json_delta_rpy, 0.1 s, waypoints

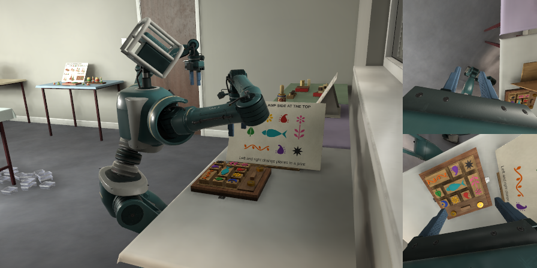R 322 -221 210, -1 0 -100, 84 54 -1, 110. L 427 371 324, 0 0 -100, 31 -95 0, 42. Base. Camera -380 -1307 580, 42 86 -29, 89 -45 -4

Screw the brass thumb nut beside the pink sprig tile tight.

{"done": true}
